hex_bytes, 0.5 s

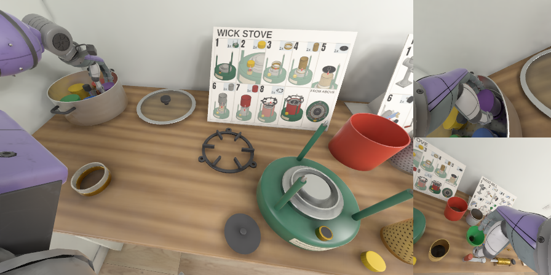R 478 117 35, 0 100 0, 46 0 89, 40, tips 15 19 125, 24 74 125, 7 74 125, -10 40 66. L -378 321 551, -1 100 0, 10 0 -100, 53, tips 16 -12 124, 24 -80 125, 6 -80 125, -10 -44 55. Base. Head 33 48. Camera 1270, 0 74 67, 100 0 0

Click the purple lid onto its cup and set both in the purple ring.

80080080080080080096480080080080080080080080080080080080080880B8A08008008009B3800800800800800800800800800800800800800800800800800
